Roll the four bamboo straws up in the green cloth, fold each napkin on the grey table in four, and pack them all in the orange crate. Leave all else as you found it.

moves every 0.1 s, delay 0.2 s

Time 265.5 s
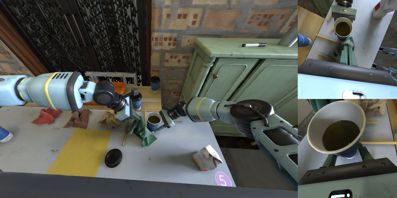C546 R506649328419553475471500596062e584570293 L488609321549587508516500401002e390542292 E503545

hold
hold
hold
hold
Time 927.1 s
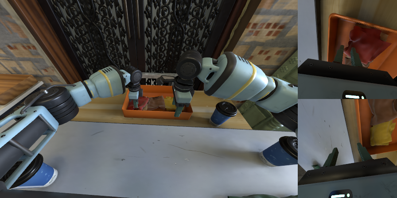C546 R531593320500600500505500600060e599551285 L481619353500600495505505600022e429560299 E503545

L499460495502500500518
L500460494502500500500
L500463495
L500477497501500500500
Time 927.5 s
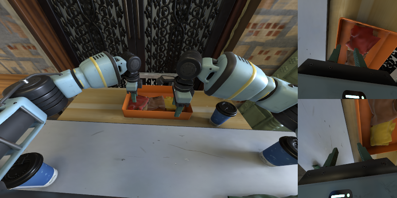C546 R531593320500600500505500600060e599551285 L481601351500600499505501600040e424551300 E503545

L500493499
hold
hold
hold
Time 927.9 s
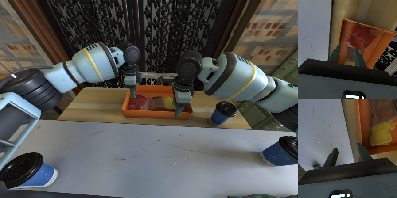C546 R531593320500600500505500600060e599551285 L481593349500600500505500600040e422547300 E503545

L502504500500507500500
L503507501500515500500
L503509501500518500500
L503508501500517500500
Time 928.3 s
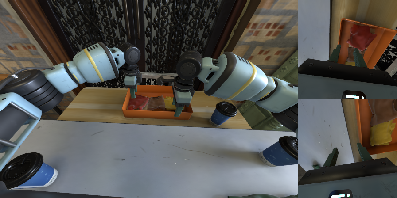C546 R531593320500600500505500600060e599551285 L482594350500600500512500599040e423547300 E503545

L503508501499517500500
L503508501499517500500e503500500
L502509501500517500500
L503508501500517500500
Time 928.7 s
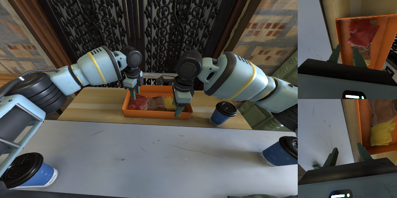C546 R531593320500600500505500600060e599551285 L483598350500600500537500593040e424549300 E503545

L503509500500517500500
L503508500500517500500
L503508501500518500500
L503508501500518500494
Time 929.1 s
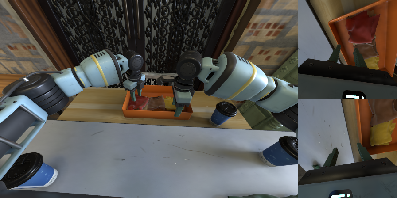C546 R531593320500600500505500600060e599551285 L484602350500600500560500580040e425550300 E503545

L503509501500517500500
L502508501500517500500
L502508501500517500500
L503508501500517500500
